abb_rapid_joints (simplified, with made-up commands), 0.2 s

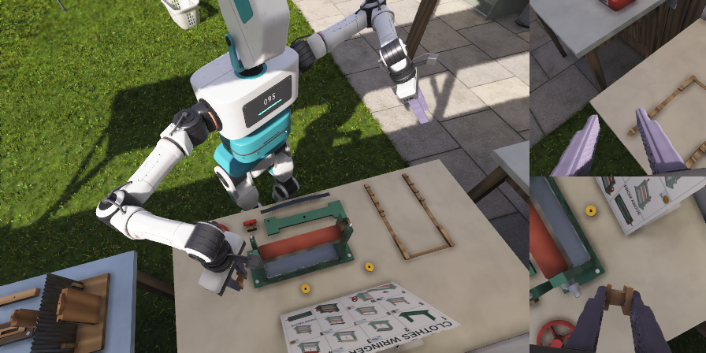R joints 88 71 -71 99 -90 101 1, 457 -408 288, 11 1 -99, 44 -90 3, 30. L joints 136 73 -121 125 -110 86 78, 482 401 347, 54 30 -79, 50 -87 0, 49. Torso joints 391. Base. Camera 656 -399 1017, -46 30 -84, 66 75 -9
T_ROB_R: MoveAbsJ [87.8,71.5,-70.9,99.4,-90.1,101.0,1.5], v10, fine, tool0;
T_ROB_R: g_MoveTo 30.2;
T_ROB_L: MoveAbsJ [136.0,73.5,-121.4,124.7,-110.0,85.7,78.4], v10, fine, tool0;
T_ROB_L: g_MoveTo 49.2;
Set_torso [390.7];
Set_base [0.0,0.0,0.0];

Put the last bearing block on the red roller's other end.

T_ROB_R: MoveAbsJ [88.6,71.6,-70.1,104.4,-90.1,102.2,15.7], v150, fine, tool0;
T_ROB_R: g_MoveTo 20.3;
Set_base [-0.1,0.0,0.0];
